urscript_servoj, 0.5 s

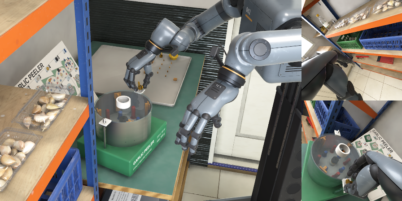R joints 23 44 -43 131 21 -84 51, 494 -91 208, 0 1 -100, 97 23 0, 21, tips 17 24 124, 25 60 124, 6 63 125, -13 42 57. L joints 65 134 -65 123 -88 55 -134, 427 431 384, 0 0 -100, -87 -50 1, 96, tips 17 13 122, 29 -106 123, 6 -107 125, -18 -107 121. Torso joints 741. Base. Camera 690 1153 958, -16 -83 -54, -98 17 3
servoj([0.3975, 0.7716, -0.7527, 2.2909, 0.3688, -1.4591, 0.8945]) # right
rq_move(200) # right
set_thumb([0.017, 0.024, 0.124]) # right
set_index([0.025, 0.060, 0.124]) # right
set_middle([0.006, 0.063, 0.125]) # right
set_ring([-0.013, 0.042, 0.057]) # right
servoj([1.1309, 2.3398, -1.1360, 2.1436, -1.5305, 0.9669, -2.3455]) # left
rq_move(0) # left
set_thumb([0.017, 0.013, 0.122]) # left
set_index([0.029, -0.106, 0.123]) # left
set_middle([0.006, -0.107, 0.125]) # left
set_ring([-0.018, -0.107, 0.121]) # left
set_torso([0.741])
set_base([0.000, 0.000, 0.0000])

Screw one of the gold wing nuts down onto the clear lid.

servoj([0.4698, 0.7205, -0.7632, 2.1892, 0.3887, -1.4445, 0.8769]) # right
rq_move(184) # right
set_thumb([0.017, 0.018, 0.123]) # right
set_index([0.026, 0.072, 0.125]) # right
set_middle([0.006, 0.072, 0.125]) # right
set_ring([-0.013, 0.040, 0.066]) # right
servoj([1.1299, 2.3358, -1.1348, 2.1415, -1.5323, 0.9686, -2.3437]) # left
set_base([0.000, 0.000, 0.0004])
